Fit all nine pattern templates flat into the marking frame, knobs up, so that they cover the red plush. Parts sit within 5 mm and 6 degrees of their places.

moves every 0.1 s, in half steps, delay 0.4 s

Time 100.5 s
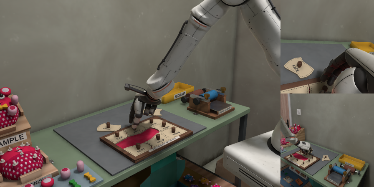C520 R488636541467594506496492600030t521540676i534591678m508591677r486559583l468558575e572500471

R532490580503534500500r500500503l501500502
R535496585503536500500r500501502
R538498588503536500500r500501502
R538498588503538500500r500500502
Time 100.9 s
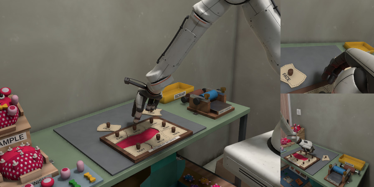C520 R491633549468594510507492599031t521540676i534592678m508592677r486557590l469555583e573500471

R535496588504538498500
R534498587504536498500r500500501
R535500585504536498500
R528502569504530498500
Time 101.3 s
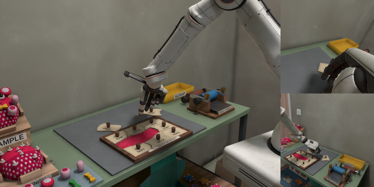C520 R499632569472594519533491594031t521540676i534592678m508592677r486557593l470555584e571504478

R521504549504522498500
R512506529503514500500
R507506516503508500500
R505504507
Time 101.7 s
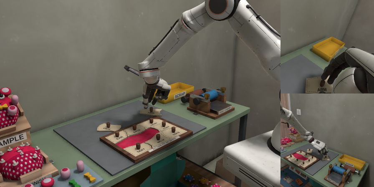C520 R507632589480594527559489580031t521540676i534592678m508592677r486557594l470555584e566514488

hold
hold
hold
R501514498t500504500i500495500m500496500
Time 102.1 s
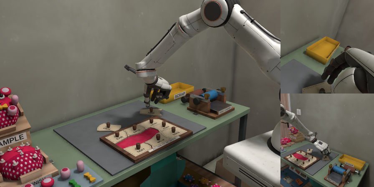C520 R509634594482594530565488575031t521540676i534592678m508592677r486557594l470555584e564517491

R501528498
R503532500t500504500i500495500m500496500
R503524500t500503500i500495500m501496500
R503516500t500503500i500495500m501496500
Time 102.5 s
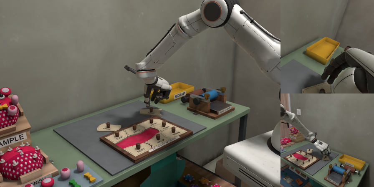C520 R509634594482594530565488575030t521541676i534592678m508592677r486557594l470555584e564518491

R501508498t500503500i500494500m500496500
R501502498t500503500i500494500m500496500
Rt500503501i500494500m500496501
Rt500504500i500494499m500496500
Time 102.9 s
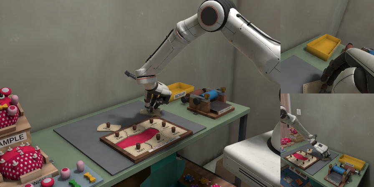C520 R509641594482594530565488575019t522546676i534585678m509586677r486557594l470555584e562521493

Rt500499500i499499499m500495500
Rm500494500
Rt500504499i499497499m500499499
Rt500510498i499495499m500499499r500501498l500501498
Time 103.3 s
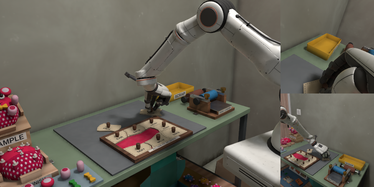C520 R509642594482594530565488575010t522549677i534579679m509581678r486557594l470555584e562522493

R503490500t501514497i499494499m499498498r500500496l501500496
R501480498r500500496l501501496
R501464496500498500500t501511497i499493498m499496498r500500496l501501496
R499452486500496500500m500495498r500500496l501501496
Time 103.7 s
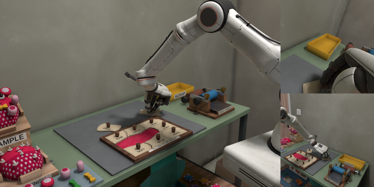C520 R509642594482594530565488575009t522548677i534578678m509579678r486557594l470555584e562522493

R495454469500490500500r500501496
R488462453500484500500t502510497r500501496l500501497
R482472429498478499500r500501496l500501497
R476480411498474499500t502512496r499501496l500501497
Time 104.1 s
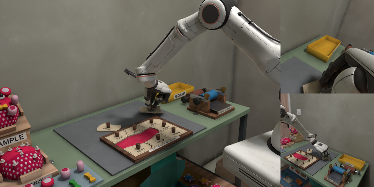C520 R508635593482594530563488576007t520550677i534578679m509579678r486557587l470557578e564517490

R474490404498472499500t502513496i498493497m500495497r499501497l500501497
R476496405497470500500t503515496i498492497m500494497r499502498
R476498405496470499500r500502498l500501499
R474498404496470499500
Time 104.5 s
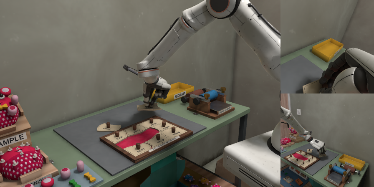C520 R505629580478594527553488584007t521550677i535577679m509579678r486558583l470558575e567510484

R473498406498470499500m499494497r500502499
R473500406498468499500
R475498407496470499500
R476498405496470499500
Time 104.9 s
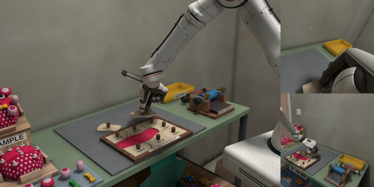C520 R497628556474594520530488595006t521551677i535577678m509579678r486560580l469559572e571501472

R474500404498470499500
R475502410498470499500
R479512426496476499500
R485520447497482500500
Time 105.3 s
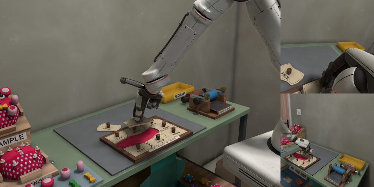C520 R492628538471595514510488599006t521551677i535577678m509579678r486561580l469559572e574497466

R492528467497488500500
R497528482497494500500
R500522494t503512496m500495498
R501512498t503510497i498494498m500496498
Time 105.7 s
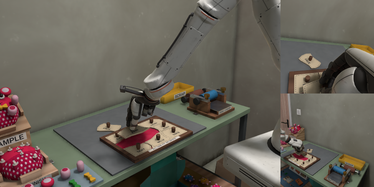C520 R486631519471595508490489599006t521551677i535577678m509579678r486561580l469559572e575495459

hold
R503500500
hold
hold
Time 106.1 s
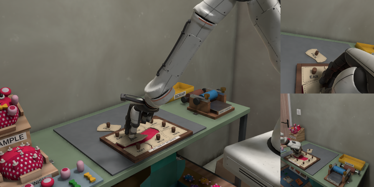C520 R485636516470595506486490598007t521550677i535577678m509579678r486561580l469559572e571497460

R504500498499508507500
R505502497497516513500
R504504498
R503504500500504503500
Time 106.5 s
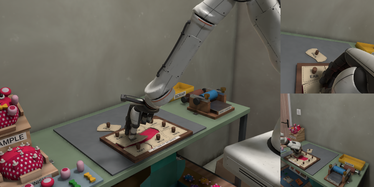C520 R485637516470595506486490598007t521550677i534578679m509579677r486561580l469559572e571497460

R503506500t502511497i498493498
R503506500
R503506500
R501504498t502510497i498493497m500497499
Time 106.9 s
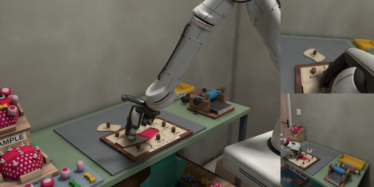C520 R485638516465593507494490599007t521550677i534578679m509579677r486561580l469559572e570498460

R500502497
R498502496
hold
hold
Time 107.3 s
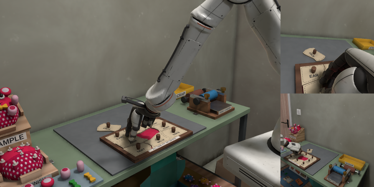C520 R485639516465593507494490599007t521550677i534578679m509579678r486561580l469559572e569499460

R500500500t502508498i499494498
Rt501503499i500498499m500499499
Rt500499500i500501500m500501500
R501498498t500499500i500502500m500502500
R501496498t500498500i499502500m500502500
R500494500t500498500i499502500m500503500
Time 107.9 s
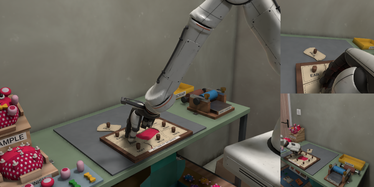C520 R485640515465594507494490599009t521549677i534579678m509580678r486561580l469559572e568499460

R502486501t500495500i500507500m500507500r500499502l500499502
R503478500t500491500i500514500m500513500r500500505l500500504
R502474501500502500500t501494500i500511499m500509500r500497508l500499505
R496476507500504500500i500505500r500498505l501497508
R488478516500510497500r500496506
R482482527500518497500i500499500m500499500r500498505l501499503
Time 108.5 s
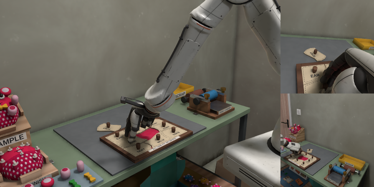C520 R484639515465593507494490599016t521546677i534583678m509584678r486561580l469559573e569498459

R472486539500526497500l501500502
R464490548500532494500r500500503l501500502
R461494551498534493500r500501502
R461498551500534494500
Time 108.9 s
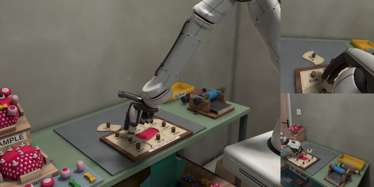C520 R483633518467594509500490600031t521540677i534593678m509593678r486557590l469556582e570498459

R460498553498534496500
R460498553498536496500
R462496554498534496500l500499501
R461496551498534496500
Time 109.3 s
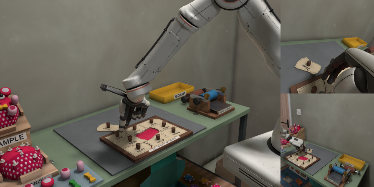C520 R476632527473595514521492597030t521540677i534592678m509592677r486557593l470556584e563504461

R464496548498532496500
R467498545500528497500
R472500542498524499500
R476502534498520499500
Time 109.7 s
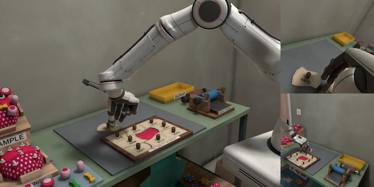C520 R467632539481596518546492589030t521540677i534592678m509592677r486557594l470556584e551517467

R485504524500514500500
R491506513502508501500
R496502507
R500500503
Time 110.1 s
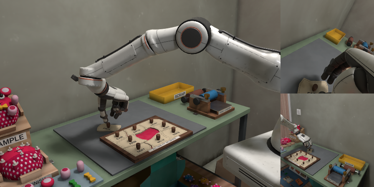C520 R460632550490598519566493575030t521540677i534592678m509592677r486557594l470555585e539541474

hold
hold
hold
hold
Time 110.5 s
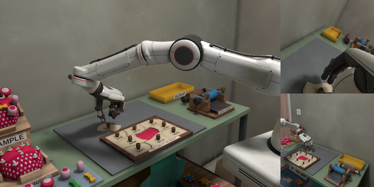C520 R458634553491598519570492571030t521540677i534592678m509592677r486557594l470555585e537547476

hold
R501496498
hold
R503496500
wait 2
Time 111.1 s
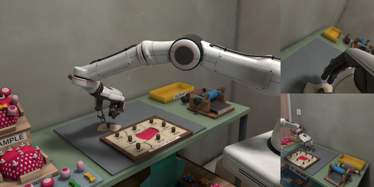C520 R458634553490598520570492571030t521540677i534592678m509592677r486557594l470555585e537547476

R503514500499502502500t500503500i500498500m500498500
R503528500t500505500i500495500m500496500
R503534500t500505500m500496500
R501524498t500505500i500495500m500496500
R503516497t500504500i500495500m500496500
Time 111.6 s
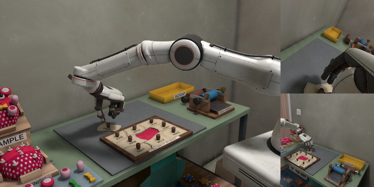C520 R458634553490598520570493571030t522540677i534592678m509592677r486557594l470555585e537547476

R503508500t500504500i500495500m500496500
R503502500t500504500i500495500m500496500
Rt499505500i500495500m500496500
Rt499505500i500495500m500496500
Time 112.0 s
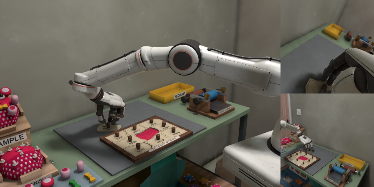C520 R457641553490598519571493571017t522548677i534585678m509586678r486557594l470555585e536551476

Rt500499500i500499500m500499500
Rt501505498i499498499m500498499r500500499l501501499
Rt501511496i498496498m500496498r500500496l501501496
Rt501515495i498494497m499494497
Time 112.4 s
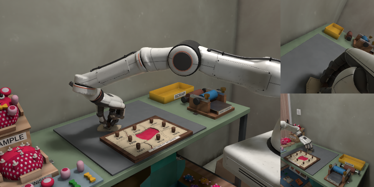C520 R457642553490598519570493571009t521551677i534580678m509582678r486557594l470555585e536552476

Ri499493498r500500496l501501496
R503492500i499493498r500500496l501501496
R503484500r500500496
R504470498500498500500r500501496l500501497
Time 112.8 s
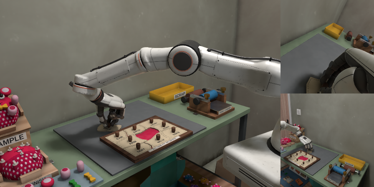C520 R457642553490598519570493571007t521553676i533580678m509581678r486557590l470556582e536552476

R507458498r500501496l500501497
R514454493500494500500
R522456490500486500500r499501496l500501497
R533464486500480500500
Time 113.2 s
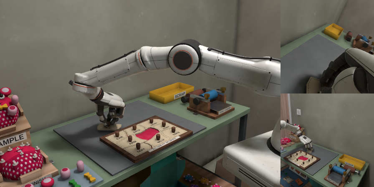C520 R457640553490598519570493571006t521553676i534579678m508581677r486557586l470557578e536551476

R543476481498474499500
R548486478498470499500r500502499l500501499
R552492476500468500500
R555496476498468499500
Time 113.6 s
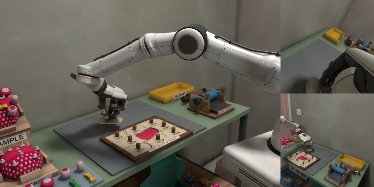C520 R460631551488598519564493576006t521553676i534579678m508581677r486558581l469559574e540539475

R555498476500468497500r499502499
R552498476500468497500
R552498476498466499500
R554496478498466499500
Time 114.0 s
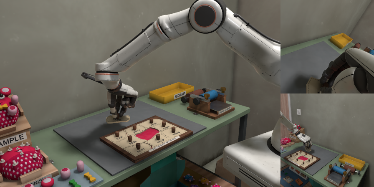C520 R471629547485598515544493589006t521553676i534579678m508581677r486560580l469560573e551519471

R554496478498468499500
R552498476498468499500
R552498476498468499500
R551498478500466500500
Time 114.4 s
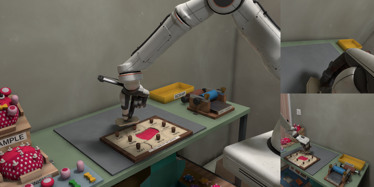C520 R483629541483598510516493598006t521553676i534579678m508581677r485561579l469560573e566503467

R551498478500466500500
R549504479498470499500
R540514484498476499500
R527524487498484499500
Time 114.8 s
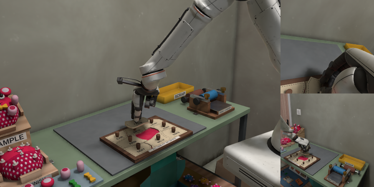C520 R492629536482598506494493600006t521553676i534579678m508581677r485561579l469560573e574497466

R518530492498492499500
R508528497500496500500
R506520500
R503508500
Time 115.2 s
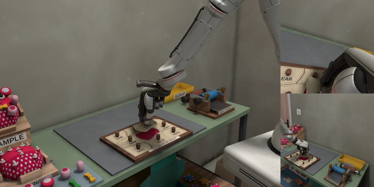C520 R502632532482598501472494596006t521553676i534579678m508581677r485561579l469560573e583492465

hold
hold
R503498500
hold
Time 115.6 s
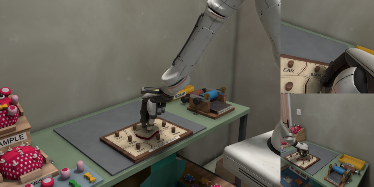C520 R503637531482598501470494595006t521553676i534579678m508581677r485561579l469560573e581494467

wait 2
R504500498503498503500
R503502497503496505500
R503504497502498504500
R504504498
R501504498
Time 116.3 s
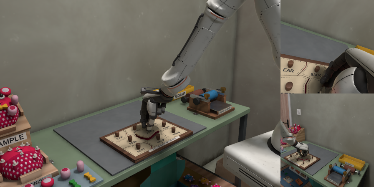C520 R503637531482598501470494595006t521553676i534579678m508581677r485561579l469560573e581494467

R501506498
R503508500
R503506500
R503502500
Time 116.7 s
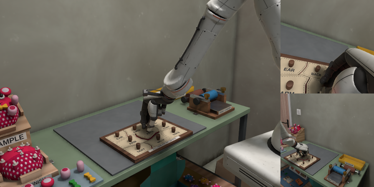C520 R503638531480598502468491594006t521553676i534579678m508581677r485561579l469560573e581494467

Rt501512496i498493497m500494497
hold
hold
R503500500t501506498i500497499m500497499
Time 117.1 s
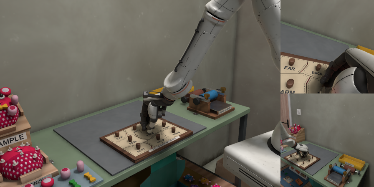C520 R503640531480598502468491594006t521553676i534579678m508581677r485561579l469560573e579495468

Rt500501500i500500501m500500501
Rt500499500i500501500m500501500
R501496498t500499500i500502500m500502500
R501496498t500498500i500502500m500502500
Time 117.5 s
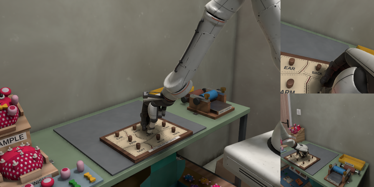C520 R503640531480598502469491595006t521553676i533579678m508581677r485561579l469560573e579495468

R503492500t500498500i500503500m500503500
R503486500t500492500i500511500m500509500r500497504l501497503
R503476500t500487500i500515500m500514500r501496505l500498504
R505456497t500483500i500517500m500517500r500497509l501497507
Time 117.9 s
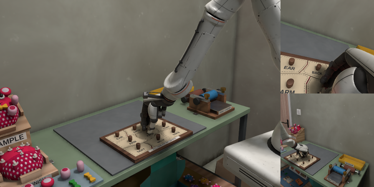C520 R503640531480598502469491595010t521551676i534581678m508583678r485561579l469560573e579495468

R512436492t500487500i500512500m500511500r500499507l501499505
R524416481i500506500r500499505
R535408475r500500503l500500502
R539412470500498500500r500500503l500500502
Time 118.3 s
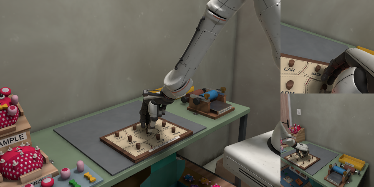C520 R503636531480598502469491595034t521540676i534594678m508595678r486558584l469557576e583493465

R540426469r500500503l500500502
R535446475l501500502
R524468484
R512486492l501499502
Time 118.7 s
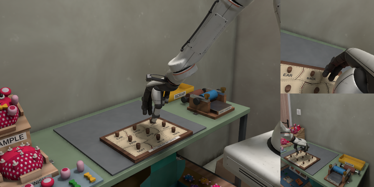C520 R508617527479598503469490595052t521530676i534603678m509603678r486557591l469556581e601485454

hold
hold
hold
hold
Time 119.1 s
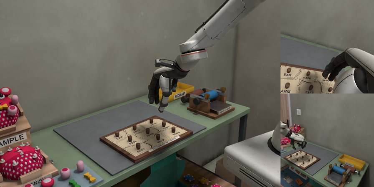C520 R514607522479598503468490594052t521530676i534603678m509603678r486557593l470556583e611484447

hold
hold
R503500503
hold
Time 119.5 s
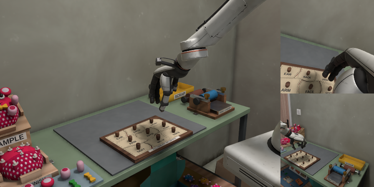C520 R515607522480598502468491594052t521530676i534603678m509603678r486557594l470555585e611484447

hold
hold
hold
hold
hold
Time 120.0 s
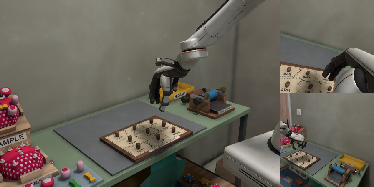C520 R515607522480598502468491594052t521530676i534603678m509603678r486557594l470555585e611484447

hold
hold
hold
hold
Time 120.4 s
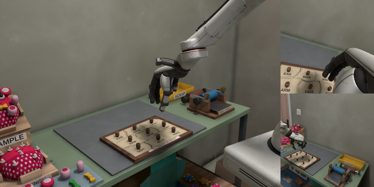C520 R515607522480598502468491594052t521530676i534603678m509603678r486557594l470555585e611484447

hold
hold
hold
hold
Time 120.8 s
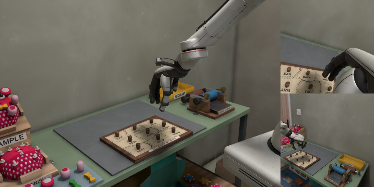C520 R515607522480598502468491594052t521530676i534603678m509603678r486557594l470555585e611484447

done
